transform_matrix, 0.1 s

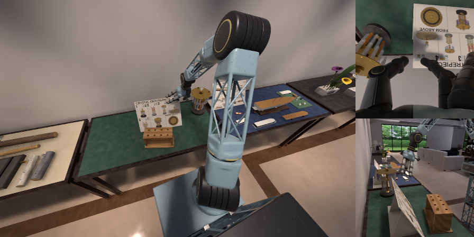R 773 -168 300, 39 -2 -92, 16 99 5, 30, tips 0 -28 176, 30 124 158, 0 25 178, -30 123 159. Base. Head -22 48. Camera 13 174 964, 62 -25 -74, -38 -93 0
matrix: -0.908 0.156 0.389 0.773 0.163 0.986 -0.016 -0.168 -0.386 0.048 -0.921 0.300; gripper: 0.030; thumb: 0.000 -0.028 0.176; index: 0.030 0.124 0.158; middle: 0.000 0.025 0.178; ring: -0.030 0.123 0.159
base: 0.000 0.000 0.000
head: -0.385 0.837

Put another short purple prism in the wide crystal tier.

matrix: -0.918 0.105 0.382 0.745 0.116 0.993 0.007 -0.122 -0.378 0.051 -0.924 0.294; thumb: 0.000 -0.029 0.176; index: 0.030 0.126 0.156; ring: -0.030 0.125 0.157
